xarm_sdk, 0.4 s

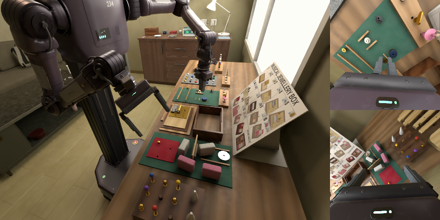R 439 -182 230, 56 7 -83, -36 -88 -32, 110. L 437 351 80, 1 0 -100, 83 -56 1, 13. Base. Camera 674 -489 550, -42 69 -59, 87 49 -5
right.set_servo_cartesian([439.1, -181.6, 230.3, -159.1, -27.9, -32.4])
right.set_gripper_position(850)
left.set_servo_cartesian([436.8, 351.0, 80.3, 179.6, -0.3, 56.1])
left.set_gripper_position(104)
base.move(0.0, 0.0, 0.0)

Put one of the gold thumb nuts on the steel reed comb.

right.set_servo_cartesian([439.2, -181.2, 230.4, -159.1, -28.0, -32.4])
left.set_servo_cartesian([407.2, 279.7, 80.4, 180.0, 0.1, 90.2])
left.set_gripper_position(67)
base.move(-0.1, 0.0, 0.0)
